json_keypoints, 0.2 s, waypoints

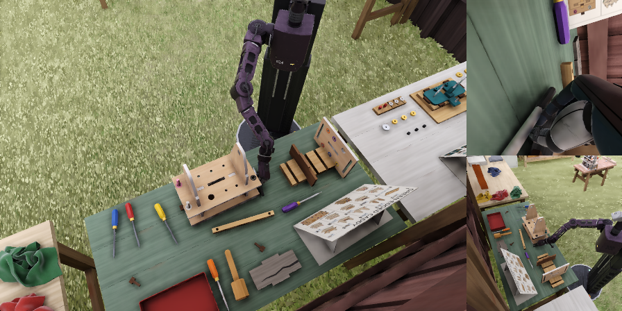R 670 -9 14, 39 -44 -81, 76 66 0, 0, tips 12 31 104, 13 48 106, 5 37 63, -8 34 55, -18 32 50. Base. Camera 1273 16 1300, -48 -11 -87, -25 97 1
{"arm": {"points": [622.9, 44.6, 110.8, 662.3, -15.4, 14.1, 677.4, -2.3, 14.2], "thumb": [12.5, 30.7, 104.2], "index": [13.3, 48.1, 105.6], "middle": [5.4, 36.5, 62.5], "ring": [-8.2, 34.1, 55.3], "little": [-17.7, 32.4, 49.6]}, "base": [0.0, 0.0, 0.000]}

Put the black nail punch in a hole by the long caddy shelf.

{"arm": {"points": [612.1, 57.9, 109.3, 651.3, -2.0, 12.4, 666.4, 11.1, 12.5], "thumb": [11.9, 30.4, 104.7], "index": [13.4, 48.3, 105.6], "ring": [-8.3, 34.2, 54.9], "little": [-17.2, 32.4, 49.1]}, "base": [0.0, 0.1, 0.000]}
